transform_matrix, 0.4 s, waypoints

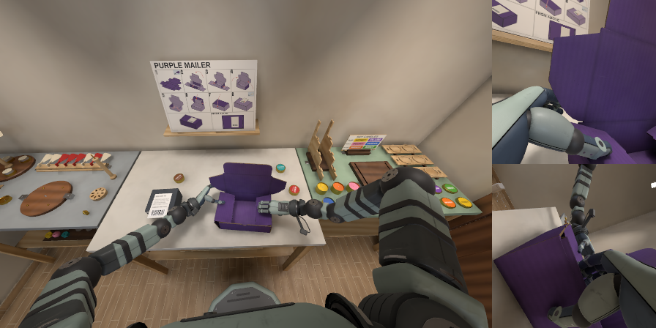R 438 -134 55, 38 39 -84, 6 89 45, 51, tips 12 8 104, 18 72 105, 4 71 105, -10 71 102. L 530 53 80, 4 -92 -39, -95 8 -29, 76, tips 25 -1 104, 18 -90 104, 3 -90 105, -11 -90 102. Base. Camera 131 -9 726, 66 -8 -75, -11 -99 0
right matrix: -0.923 0.060 0.380 0.438 0.220 0.893 0.393 -0.134 -0.316 0.446 -0.837 0.055; gripper: 0.051; thumb: 0.012 0.008 0.104; index: 0.018 0.072 0.105; middle: 0.004 0.071 0.105; ring: -0.010 0.071 0.102
left matrix: -0.295 -0.955 0.039 0.530 -0.386 0.082 -0.919 0.053 0.874 -0.286 -0.393 0.080; gripper: 0.076; thumb: 0.025 -0.001 0.104; index: 0.018 -0.090 0.104; middle: 0.003 -0.090 0.105; ring: -0.011 -0.090 0.102
base: 0.000 0.000 0.000

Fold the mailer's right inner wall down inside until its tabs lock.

right matrix: -0.921 0.057 0.385 0.439 0.215 0.899 0.382 -0.133 -0.324 0.435 -0.840 0.053; gripper: 0.050; thumb: 0.013 0.008 0.104; index: 0.018 0.070 0.106
left matrix: -0.306 -0.951 0.042 0.528 -0.399 0.088 -0.913 0.054 0.864 -0.296 -0.406 0.072; gripper: 0.080; thumb: 0.011 0.006 0.103; index: 0.019 -0.093 0.103; ring: -0.011 -0.089 0.102
base: 0.000 0.000 -0.001
